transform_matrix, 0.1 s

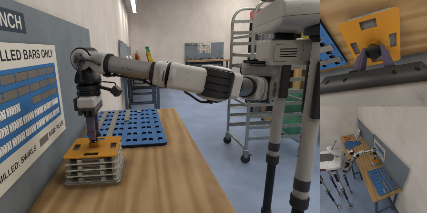R 781 306 132, 0 0 -100, -22 97 0, 33. Base. Camera 462 926 377, 17 -95 -24, -99 -17 -3
matrix: -0.975 -0.224 -0.001 0.781 -0.224 0.975 0.000 0.306 0.001 0.000 -1.000 0.132; gripper: 0.033
base: 0.000 0.000 0.000

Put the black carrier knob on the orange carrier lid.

matrix: -0.974 -0.225 -0.001 0.781 -0.225 0.974 -0.001 0.305 0.001 0.000 -1.000 0.132; gripper: 0.045
